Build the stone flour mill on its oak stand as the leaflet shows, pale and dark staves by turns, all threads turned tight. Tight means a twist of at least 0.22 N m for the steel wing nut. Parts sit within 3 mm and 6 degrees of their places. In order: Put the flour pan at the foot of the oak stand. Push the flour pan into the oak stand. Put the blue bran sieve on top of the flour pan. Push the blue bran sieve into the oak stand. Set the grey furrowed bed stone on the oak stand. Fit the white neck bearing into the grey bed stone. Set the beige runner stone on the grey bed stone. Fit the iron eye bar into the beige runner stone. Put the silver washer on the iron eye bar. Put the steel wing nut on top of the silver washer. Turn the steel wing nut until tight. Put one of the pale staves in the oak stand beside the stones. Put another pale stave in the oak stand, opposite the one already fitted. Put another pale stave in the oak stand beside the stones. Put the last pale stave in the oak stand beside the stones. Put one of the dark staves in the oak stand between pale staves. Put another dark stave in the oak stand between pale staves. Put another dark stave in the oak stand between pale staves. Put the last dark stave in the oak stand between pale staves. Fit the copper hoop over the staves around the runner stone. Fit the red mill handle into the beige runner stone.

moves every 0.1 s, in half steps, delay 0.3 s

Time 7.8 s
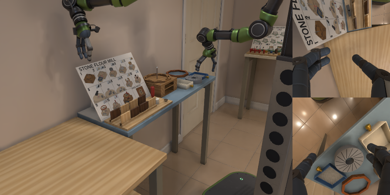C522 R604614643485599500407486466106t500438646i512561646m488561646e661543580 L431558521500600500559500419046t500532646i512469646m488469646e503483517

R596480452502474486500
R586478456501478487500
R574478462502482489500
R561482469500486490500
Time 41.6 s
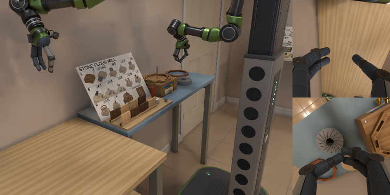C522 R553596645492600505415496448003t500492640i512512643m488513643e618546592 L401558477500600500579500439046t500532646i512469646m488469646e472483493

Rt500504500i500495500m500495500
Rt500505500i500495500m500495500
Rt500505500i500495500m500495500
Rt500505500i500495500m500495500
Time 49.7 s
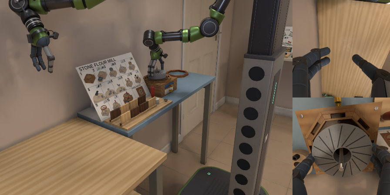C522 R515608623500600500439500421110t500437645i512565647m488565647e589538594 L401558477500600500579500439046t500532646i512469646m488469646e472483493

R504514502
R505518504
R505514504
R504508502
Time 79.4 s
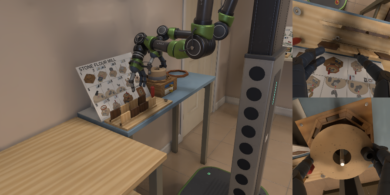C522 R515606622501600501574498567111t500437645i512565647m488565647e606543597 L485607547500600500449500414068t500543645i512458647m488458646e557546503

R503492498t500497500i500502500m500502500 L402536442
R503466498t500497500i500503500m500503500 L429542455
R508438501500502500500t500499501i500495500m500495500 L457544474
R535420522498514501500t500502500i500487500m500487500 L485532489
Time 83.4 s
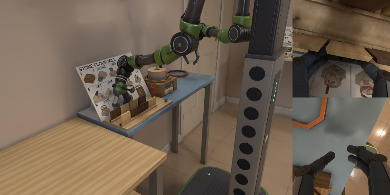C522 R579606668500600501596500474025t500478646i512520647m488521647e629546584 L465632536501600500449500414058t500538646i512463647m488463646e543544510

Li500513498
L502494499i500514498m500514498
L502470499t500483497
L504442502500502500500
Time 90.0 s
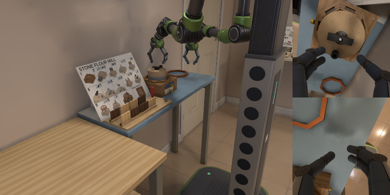C522 R579606668500600500596500474025t500478646i512520647m488521647e629547584 L518593634501600500404501527066t500542646i512459647m488459646e552535544

L501560494
L502542489
L505522487
L505508489
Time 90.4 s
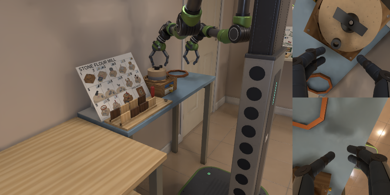C522 R579606668500600500596500474025t500478646i512520647m488521647e630547583 L520601639500600500401500512066t500542646i512459647m488459646e552530552

hold
hold
L500496497
L498490501
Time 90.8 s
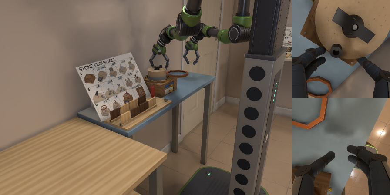C522 R579606668500600500596500474025t500478646i512520647m488521647e629547584 L520605637500600501401500512066t500542646i512459647m488459646e552531551

L497482507
L496462508
L498444504
L500436500
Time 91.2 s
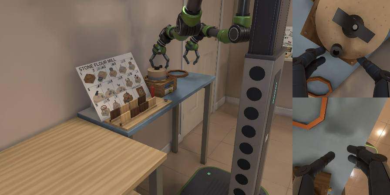C522 R579606668500600500596500474025t500478646i512520647m488521647e629547584 L520604638500600501401500512066t500542646i512459647m488459646e552530551

L500442497
L500460497
hold
hold
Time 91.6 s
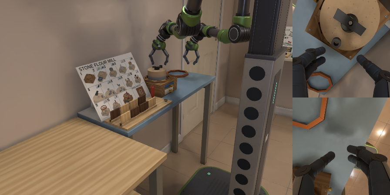C522 R579606668500600500596500474025t500478646i512520647m488521647e629547584 L520595639500600501401500512066t500542646i512459647m488459646e552531551

hold
L500498497
hold
L496496483500510500500
L488492459499530498500
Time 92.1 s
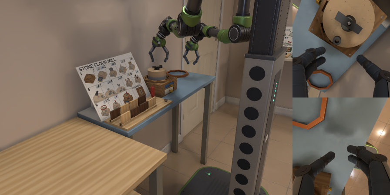C522 R579606668500600500596500474025t500478646i512520647m488521647e629547584 L520592639500600501401500512066t500542646i512459647m488459646e552531551

L480490431499550498500
L474488408498566497500
L475498413499564498500
L481518435499548498500
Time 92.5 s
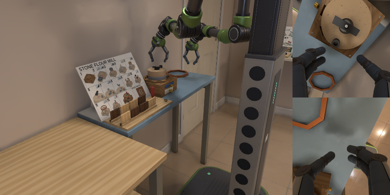C522 R579606668500600500596500474025t500478646i512520647m488521647e629547584 L519592634501600500403501525066t500542646i512459647m488459646e552535545

L489530464500528500500
hold
L499514496
hold
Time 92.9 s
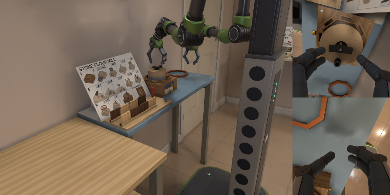C522 R579606668500600501596500474025t500478646i512520647m488521647e629547584 L515593623502600499415502552066t500542646i512459647m488459646e552541531

hold
hold
hold
hold
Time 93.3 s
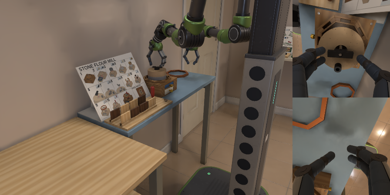C522 R579606668500600500596500474025t500478646i512520647m488521647e629547584 L515595623502600499416502554066t500542646i512459647m488459646e552541530

L500498497
L500498497
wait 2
L499512496
L499526496500502500500t500496500i500504500m500504500
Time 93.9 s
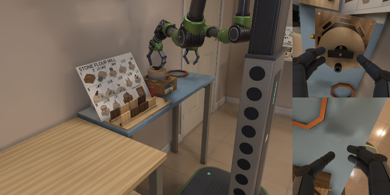C522 R579606668500600500596500474025t500478646i512520647m488521647e629547584 L515595622502600499416502554066t500542646i512459647m488459646e552541530

L499526496t500493500i500506500m500506500
Lt500495499i500504500m500504500
Lt500497500i500503500m500501500
Lt500501500i500505500
hold
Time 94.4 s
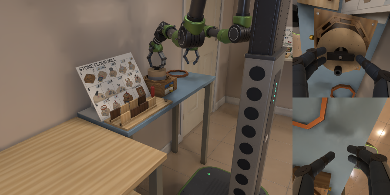C522 R579606668500600500596500474025t500478646i512520647m488521647e629547584 L515598622502600499416502554058t500537646i512463647m488462647e552541530

Lt500498500i500501500
Lt500491498i500504499m500506499
Lt500485497i500509498m500511499
Lt500483496i500511498m500514498
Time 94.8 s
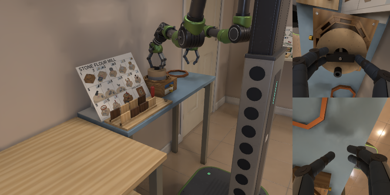C522 R579606668500600500596500474025t500478646i512520647m488521647e629547584 L515599622502600499416502554056t500538646i512467647m488462647e552541530

Lt500485497
Lt500484497i500506499m500518497
Lm500519497
hold
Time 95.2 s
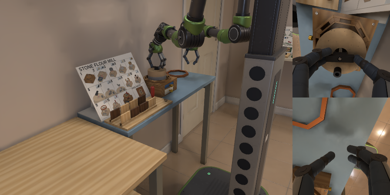C522 R578606668500600500596500474025t500478646i512520647m488521647e629547584 L514599622502600499416502554047t500533644i512476645m488462647e552541530

hold
L505498497
hold
L503502498499508498500
L503508498499514498500
L503508498500514500500
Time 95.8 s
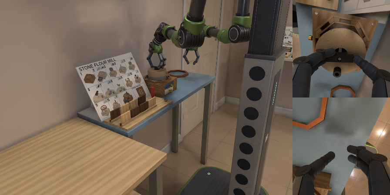C522 R579606668500600500596500474025t500478646i512520647m488521647e629547584 L514599622501600499416502554045t500533645i512480644m488462647e552541530

Lt500489498m500514498
L503508498500504500500t500496500m500505500
Lt500501500i500499500m500499500
Lt500502500i500497500m500498500
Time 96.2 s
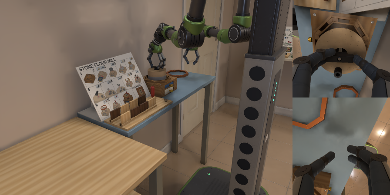C522 R579606668500600500596500474025t500478646i512520647m488521647e629546584 L514599622501600499420502560045t500533645i512480644m488462647e552541530

L503502498t500503500i500496500m500497500
Lt500503500i500495500m500496500
Lt500507500i500481502m500495500
Lt500507500m500498500
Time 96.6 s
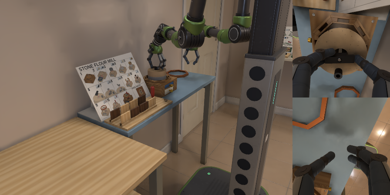C522 R579606668500600500596500474025t500478646i512520647m488521647e629547584 L515600623501600498420502560050t500536645i512478644m488460647e552541530

Lt500504501m500501500
Lm500503500
hold
hold
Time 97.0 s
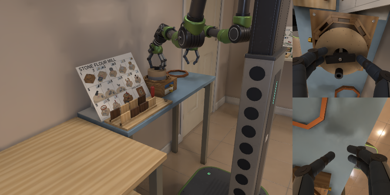C522 R579606668500600500596500474025t500478646i512520647m488521647e629547584 L515600622501600498420502560067t500543645i512461646m488456647e552541530

L500470497500498500500
L503446505500492500500
L513442532501468502500
L527460562501442502500
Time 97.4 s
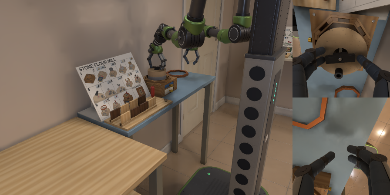C522 R579606668500600500596500474025t500478646i512520647m488521647e629547584 L515599622501600498420502560066t500542646i512459646m488459647e552541530

L535486583502424503500
L534502586502420503500
L525528563502440503500
L514548534
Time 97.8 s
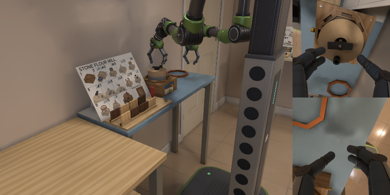C522 R579606668500600501596500474025t500478646i512520647m488521647e629547584 L518592630501600499408502538066t500542646i512459646m488459647e552537540

L506562508
L502560496
L502542489
L505524487
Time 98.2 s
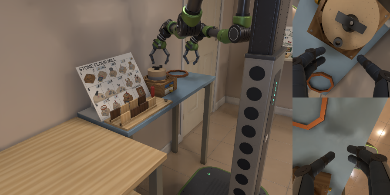C522 R579606669500600500596500474025t500478646i512520647m488521647e629547584 L521599639500600500401500513066t500542646i512459646m488459647e552530552

L505508489
L504502492500498500500
hold
L499498496
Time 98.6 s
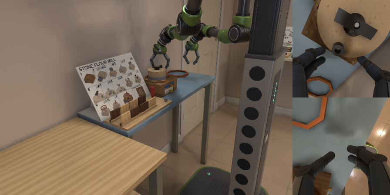C522 R579606668500600500596500474025t500478646i512520647m488521647e629547584 L521604638500600500401500513066t500542646i512459646m488459647e552530551

L498492501t500499499
L497482507
L497462507
L498442504
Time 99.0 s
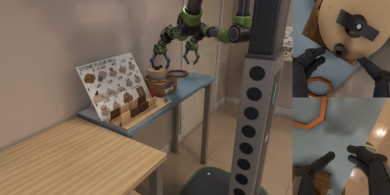C522 R579606668500600500596500473025t500478646i512520647m488521647e629547584 L521604637500600500401500512067t500543646i512459646m488459647e552530551

L500436500
L500442497
L500460497
hold
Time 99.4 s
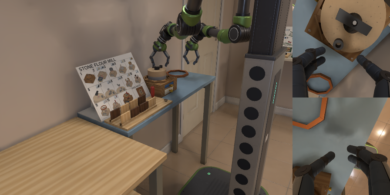C522 R579606668500600500596500474025t500478646i512520647m488521647e629547584 L521597639500600500401500512066t500542645i512459646m488459647e552530552

hold
hold
hold
L491494470500516500500
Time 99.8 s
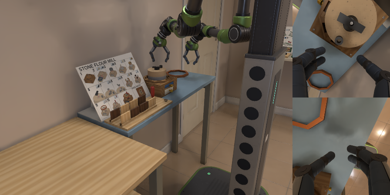C522 R579606668500600500596500474025t500478646i512520647m488521647e629547584 L521592639500600500401500512066t500542645i512459646m488459647e552531551

L479490443499534498500
L469488414499550498500
L464492405499556496500
L472510422500546497500
L483528448499530498500
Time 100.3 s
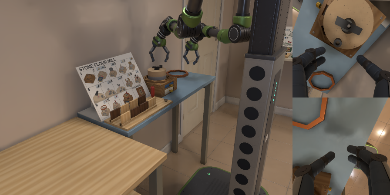C522 R579606669500600500596500474025t500478646i512520647m488521647e629547584 L519592634501600500403501522066t500542645i512459646m488459647e552536543

L493528476
L499518491
hold
hold
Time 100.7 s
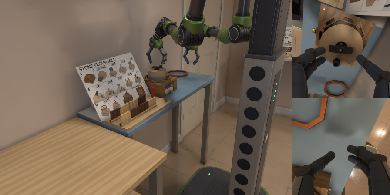C522 R579606668500600501596500474025t500478646i512520647m488521647e629547584 L515593622502600499411502545066t500542645i512459646m488459647e552541532

hold
hold
L500514497
L500526497502502499500t500496501i500504501m500504500
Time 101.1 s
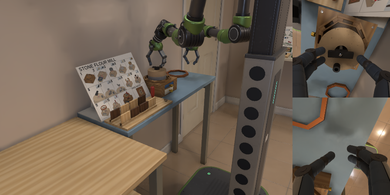C522 R579606668500600500596500474025t500478646i512520647m488521647e629547584 L515595622502600498411502546066t500542645i512459646m488459647e552541531

L500526497t500495501i500510501m500511500
Lt500495500i500505500
L500504497t500495500i500505500m500500499
Lt500497499m500503499
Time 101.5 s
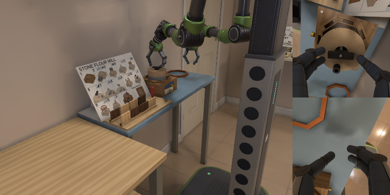C522 R579606668500600500596500474025t500478646i512520647m488521647e629547584 L515597622502600499411502546062t500540646i512461647m488461647e552541531

Lt500491498i500507499m500508499
Lt500485497i500511498m500514498
Lt500484497i500510498m500515498
Lt500483496m500518497
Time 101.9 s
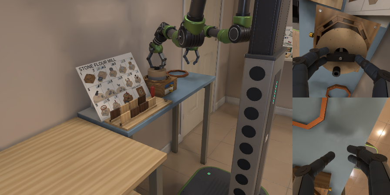C522 R579606668500600500596500474025t500478646i512520647m488521647e629547584 L515599622502600499412503547054t500536645i512468647m488463646e552541531

Lt500482496m500520496
Li500501500
Lm500521496
hold
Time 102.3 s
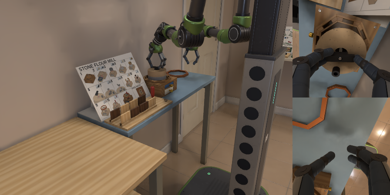C522 R579606668500600500596500474025t500478646i512520647m488521647e629547584 L515599622502600499412502547047t500534645i512476645m488463646e552541531

L502498496
L502496496500502500500
L503500498500510500500
L502502499500520500500
L502506499500524500500
L502508499500526500500
hold
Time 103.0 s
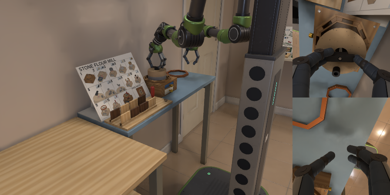C522 R579606668500600500596500474025t500478646i512520647m488521647e629547584 L515599622502600499414502551047t500534645i512476645m488463646e552541531

L503508498500510500500t500488498m500516498
Lt500496500m500506500
L502508496t500501500i500499500m500499500
Lt500502500i500497500m500498500
